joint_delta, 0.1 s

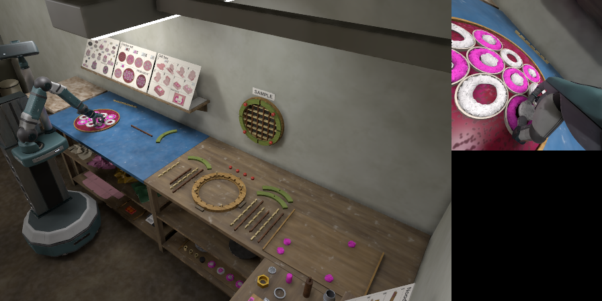R joints -97 32 116 -5 0, -25 536 15, 0 0 -100, -13 99 0, 21, tips 17 22 107, 17 70 107, 7 45 63. Torso joints 514. Base. Camera 2193 -550 1393, -52 62 -59, 77 63 -1

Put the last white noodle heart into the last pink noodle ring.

R500495500505500500t500499500i500501500m500500500 B500500500
